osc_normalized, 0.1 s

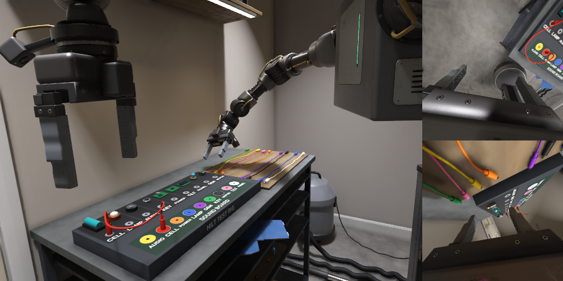R 551 -363 95, 18 80 -57, -91 36 22, 70. L 490 400 284, 0 0 -100, 0 -100 0, 110. Base. Camera 276 676 364, 26 -95 -19, -97 -25 -5

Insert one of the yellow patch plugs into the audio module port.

[0.001, -0.027, -0.034, -0.018, -0.100, 0.095, -0.28, 0.000, 0.000, 0.000, 0.000, 0.000, 0.000, -1.00, 0.000, 0.000, 0.000]
